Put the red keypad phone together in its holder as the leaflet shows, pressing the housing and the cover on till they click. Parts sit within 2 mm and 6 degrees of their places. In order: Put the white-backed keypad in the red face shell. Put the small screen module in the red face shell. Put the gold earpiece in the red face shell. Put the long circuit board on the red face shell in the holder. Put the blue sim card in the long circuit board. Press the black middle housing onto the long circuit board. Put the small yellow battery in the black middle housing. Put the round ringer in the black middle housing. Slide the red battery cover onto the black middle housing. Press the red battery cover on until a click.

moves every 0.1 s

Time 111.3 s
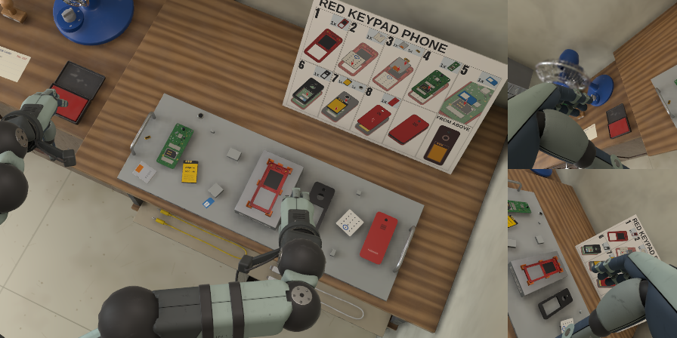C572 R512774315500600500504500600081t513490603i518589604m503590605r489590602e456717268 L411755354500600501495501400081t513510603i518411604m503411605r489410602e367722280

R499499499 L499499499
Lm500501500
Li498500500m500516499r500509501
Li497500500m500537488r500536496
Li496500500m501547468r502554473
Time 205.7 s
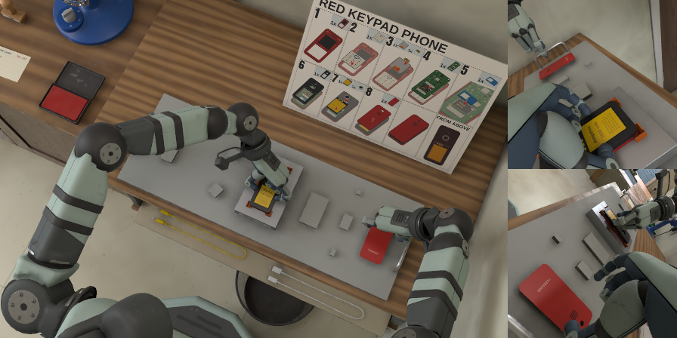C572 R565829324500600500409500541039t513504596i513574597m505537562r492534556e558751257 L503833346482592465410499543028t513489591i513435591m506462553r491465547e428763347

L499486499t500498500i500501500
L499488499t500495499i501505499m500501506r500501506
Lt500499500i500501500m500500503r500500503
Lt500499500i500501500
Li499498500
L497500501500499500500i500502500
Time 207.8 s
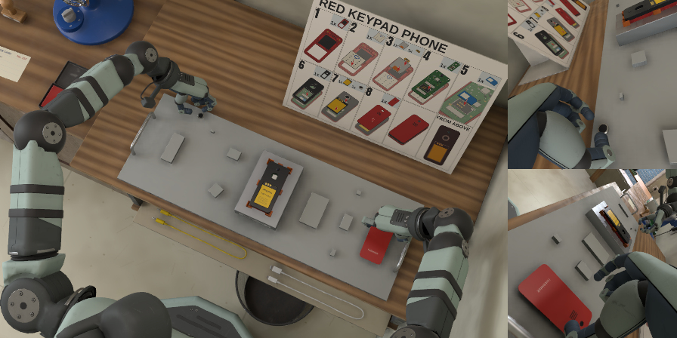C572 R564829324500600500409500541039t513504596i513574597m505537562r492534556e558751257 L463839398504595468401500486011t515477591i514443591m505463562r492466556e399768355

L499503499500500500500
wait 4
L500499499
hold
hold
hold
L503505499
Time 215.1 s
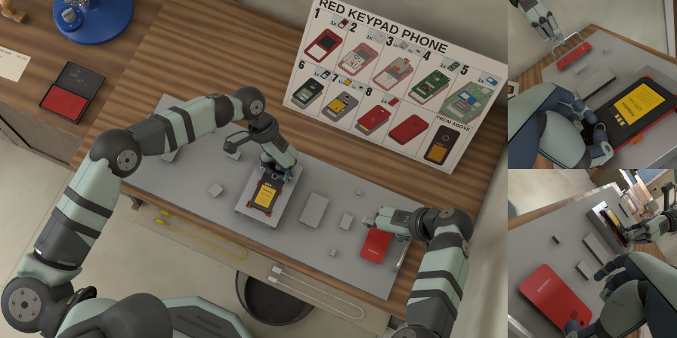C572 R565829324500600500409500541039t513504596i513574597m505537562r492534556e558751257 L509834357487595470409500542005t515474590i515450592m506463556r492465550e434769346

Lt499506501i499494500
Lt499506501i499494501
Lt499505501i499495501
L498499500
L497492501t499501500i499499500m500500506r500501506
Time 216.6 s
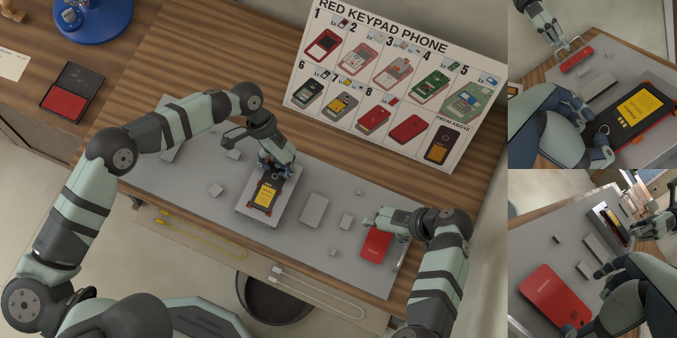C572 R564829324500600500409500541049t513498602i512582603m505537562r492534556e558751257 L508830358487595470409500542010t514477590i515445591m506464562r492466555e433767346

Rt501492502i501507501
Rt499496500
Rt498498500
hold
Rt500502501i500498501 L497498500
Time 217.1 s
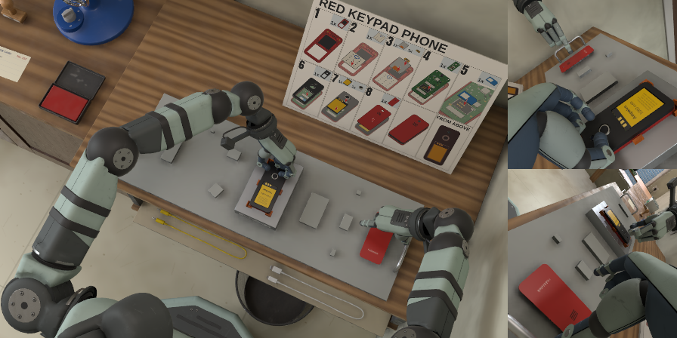C572 R565829324500600500409500541060t513490603i513588604m505537562r492534556e558751257 L508830358487595470409500542010t514477590i515445591m506464562r492466555e433767346

R499502499t500505501i500495501 L487491501501501500500
R499504499t500509501i500492501 L475485502502501499500
R498505499t500511500i500490500 L461484504504501498500e466475505
R498506499t500506500i500495500 L452488505505502498500
R498507499t500505500i500496500 L448490505505503498500
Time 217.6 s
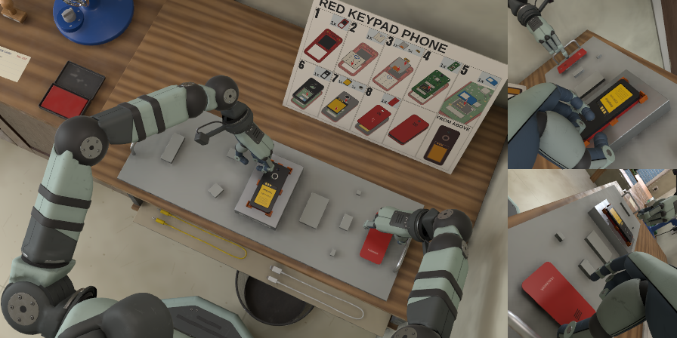C572 R564832324500600500409500541043t513501604i513576605m505537562r492534556e558752258 L493824360488596476410500544010t514477590i515445591m506464562r492466555e419756348

R499506500t500505500i500496500 L447491506504503498500
R499506500t500516500i500485500m500500498r500500498 L448490506504503498500
R499505499t500502500i500499500m500500501r500499500 L448490505504502498500
R499504499m500500501r500500501 L451491505504502498500
R499503499m500500501r500500501 L455493505504502498500
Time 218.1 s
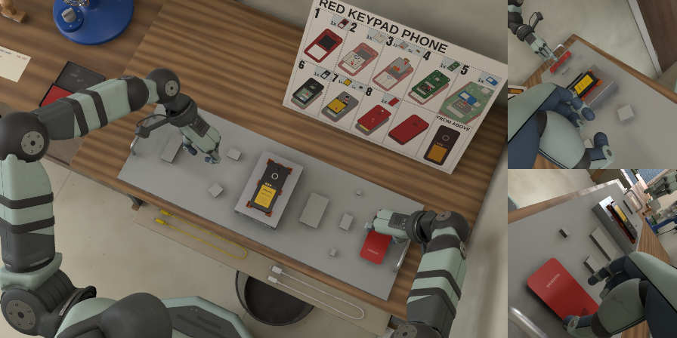C572 R564835324500600500409500541033t513508605i513571606m505537562r492533555e559754259 L466820364492598484412500547010t514477590i515445591m506464562r492466555e398744344

R499503500 L468501503503502499500
R499502500 L483509501
L494509500
R500500499 L498503500500500500500
hold
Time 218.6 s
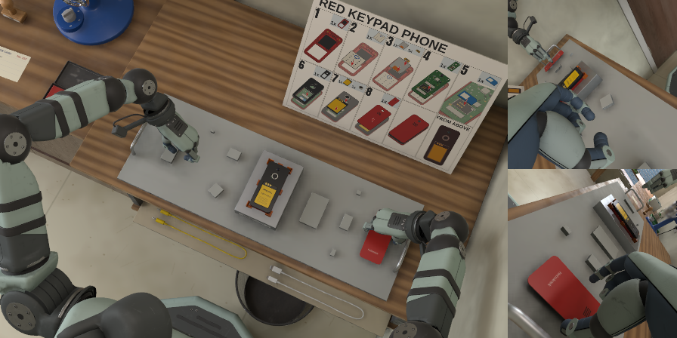C572 R565836324500600500409500541037t513505604i513574605m505537562r492534556e559754259 L457822365493599487413500549010t514477590i515445591m506464562r492466555e392743342

hold
hold
hold
L500500500
hold
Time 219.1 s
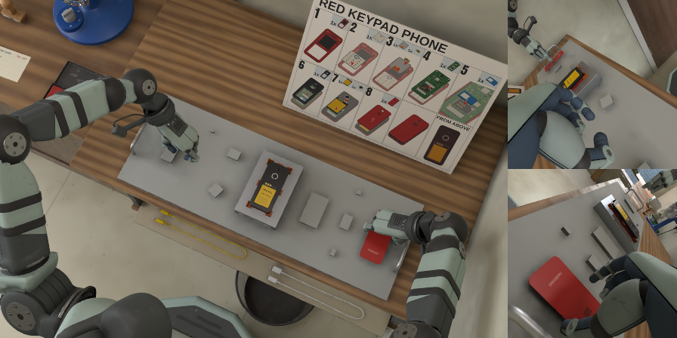C572 R564836324500600500409500541037t513505604i513574605m505537562r492534556e559754259 L457822366493599487413500549010t514477590i515445591m506464562r492466555e392743342

L500500499
hold
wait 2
R498504499
R496508499
R497510499
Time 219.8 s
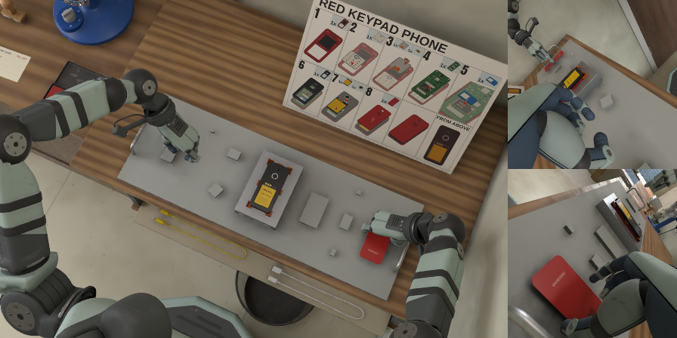C572 R564839324500600500409500541037t513505604i513574605m505537562r492534556e559755260 L457822365493599487413500549010t514477590i515445591m506464562r492466555e393743342

R498509499
R499505499
R499501499
hold
Rt500504500i500497500
Ri500495500
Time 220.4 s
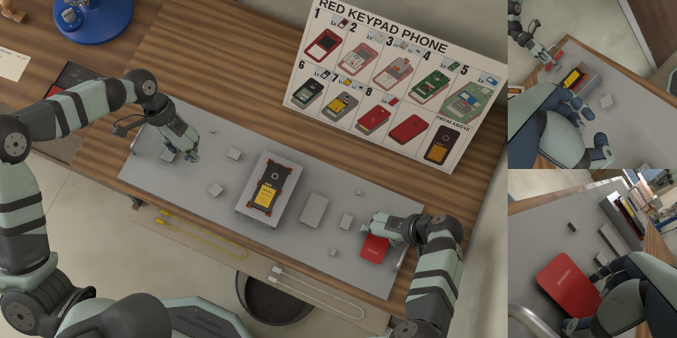C572 R564841324500600500409500541036t513507604i513573605m505537562r492534556e560756260 L457822365493599487413500549010t514477590i515445591m506464562r492466555e393743342

hold
Ri500499500r500500499
Ri500499500m500500499
Rt500501500
Rt500501500m500500499r500500499
Rm500500499
Rt500501500
R498492500
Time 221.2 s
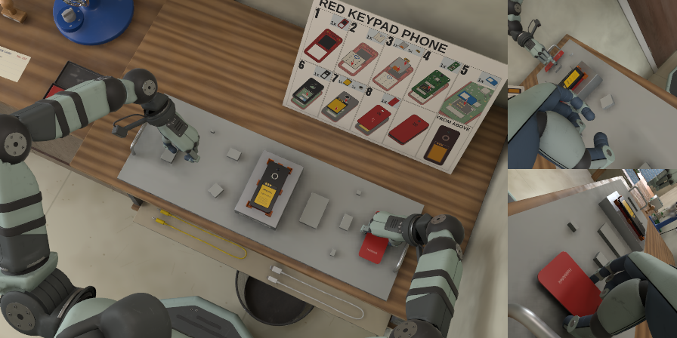C572 R564841324500600500409500541032t513510604i513572605m505537561r492534554e560756260 L457822365493599487413500549010t514477590i515445591m506464562r492466555e393743342

R494479501
R484473506t500501500i500499500
R469477512
R459486517
R454491520i500499500
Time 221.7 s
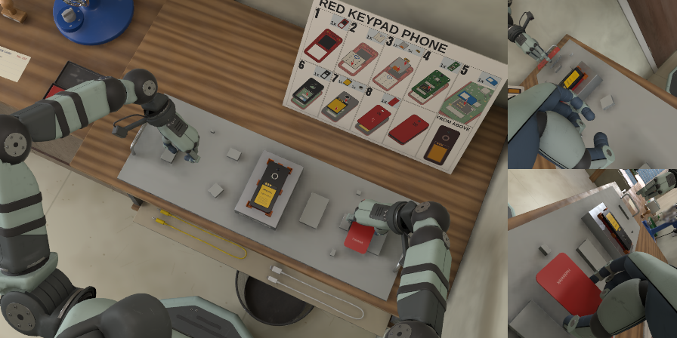C572 R552831329500600500409500541032t513510604i513571605m505537561r492534554e556749260 L457822365493599487413500549010t514477590i515445591m506464562r492466555e393743342

R454495520e494498513
R454495519
R455495518
R454495519
R453495519
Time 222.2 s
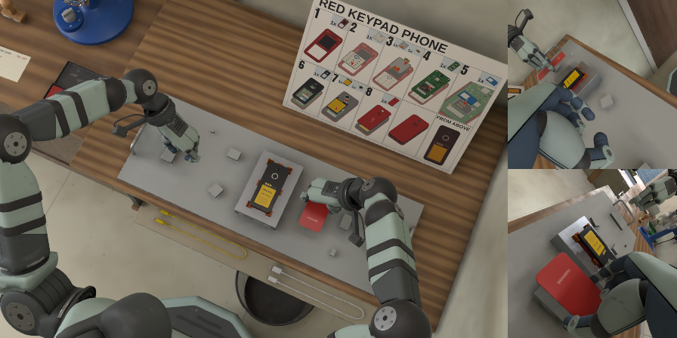C572 R528828340500600500409500541032t513510604i513571605m505537561r492534554e551747268 L457822365493599487413500549010t514477590i515445591m506464562r492466555e393743342

R454495519
R456495518
R458496517
R468501514
R481509508
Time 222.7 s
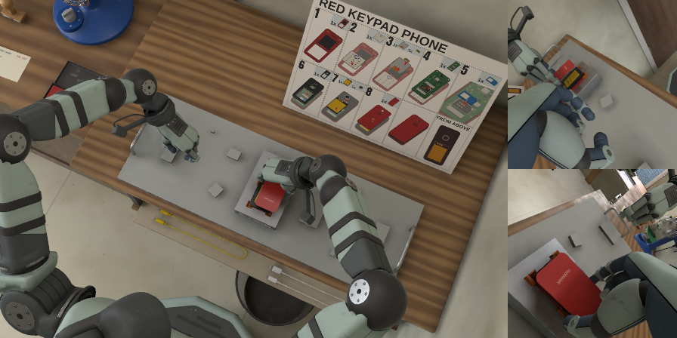C572 R506827350500600500409500541032t513510604i513571605m505537561r492534554e543746279 L457822366493599487413500549010t514477590i515445591m506464562r492466555e393743342

R492510503
hold
hold
R500499498
hold
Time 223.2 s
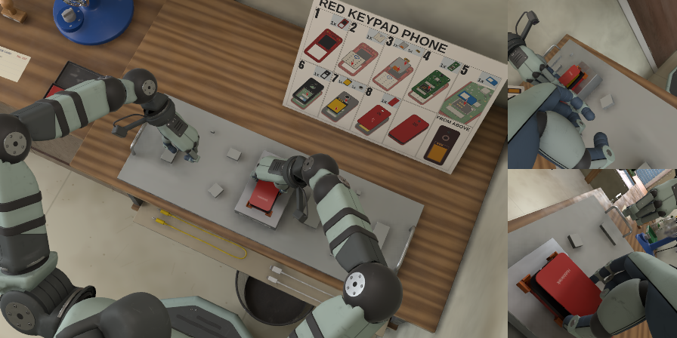C572 R504830351500600500409500541032t513510604i513571605m505537561r492534554e542748281 L457822365493599487413500549010t514477590i515445591m506464562r492466555e393743342

R500500499499500500500
R501501499497500501500
R501503499496500501500
R501505500496501501500
R500504500497501501500
